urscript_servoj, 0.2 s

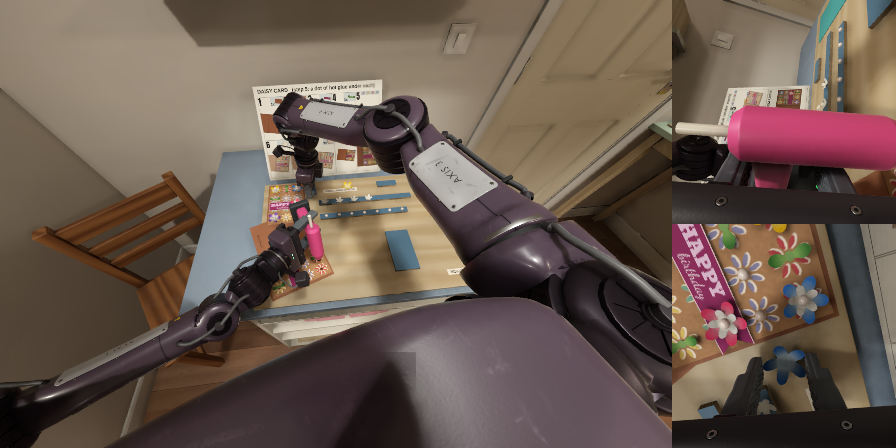R joints 90 6 -118 37 -72 21 65, 645 -154 37, 0 0 -100, 86 -52 0, 38. L joints 42 41 -90 116 20 -12 -35, 446 -102 133, 55 -83 -10, -20 -1 -98, 47. Torso joints 700. Base. Head -23 55. Camera 124 -29 600, 53 -22 -82, -38 -92 0
servoj([1.5688, 0.1085, -2.0528, 0.6409, -1.2606, 0.3750, 1.1361]) # right
rq_move(167) # right
servoj([0.7403, 0.7211, -1.5689, 2.0201, 0.3481, -0.2060, -0.6173]) # left
rq_move(146) # left
set_torso([0.700])
set_base([0.000, 0.000, 0.0000])
set_head([-0.3949, 0.9592])

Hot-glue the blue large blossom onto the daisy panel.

servoj([1.5687, 0.1093, -2.0523, 0.6422, -1.2603, 0.3745, 1.1364]) # right
rq_move(176) # right
servoj([0.7318, 0.7004, -1.5733, 1.9970, 0.3553, -0.2016, -0.6261]) # left
rq_move(148) # left
set_base([0.000, 0.000, 0.0003])
